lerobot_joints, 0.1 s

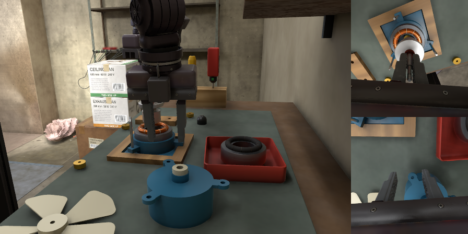R joints 79 28 -110 73 -58 3 40, 532 -147 959, -1 13 -99, 100 10 1, 43. L joints 84 10 -108 83 -70 -4 139, 459 -1 1011, 0 0 -100, -42 -91 0, 9. Torso joints 931. Base. Camera 656 -604 1131, -22 93 -29, 98 22 -3
{"right_j1.pos": 79.1, "right_j2.pos": 28.3, "right_j3.pos": -110.0, "right_j4.pos": 73.0, "right_j5.pos": -58.2, "right_j6.pos": 2.9, "right_j7.pos": 40.4, "right_grip.pos": 39, "left_j1.pos": 84.1, "left_j2.pos": 9.5, "left_j3.pos": -108.2, "left_j4.pos": 82.7, "left_j5.pos": -70.1, "left_j6.pos": -3.6, "left_j7.pos": 138.5, "left_grip.pos": 9, "t1.pos": 931.0, "forward.pos": 0.0, "left.pos": 0.0, "turn_left.pos": 0.0}

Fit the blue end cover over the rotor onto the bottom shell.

{"right_j1.pos": 80.9, "right_j2.pos": 27.2, "right_j3.pos": -113.3, "right_j4.pos": 67.9, "right_j5.pos": -59.0, "right_j6.pos": 5.4, "right_j7.pos": 29.8, "right_grip.pos": 39, "left_j1.pos": 83.5, "left_j2.pos": 9.5, "left_j3.pos": -108.5, "left_j4.pos": 82.3, "left_j5.pos": -69.5, "left_j6.pos": -4.0, "left_j7.pos": 138.1, "left_grip.pos": 0, "t1.pos": 931.1, "forward.pos": 0.1, "left.pos": 0.0, "turn_left.pos": 0.0}
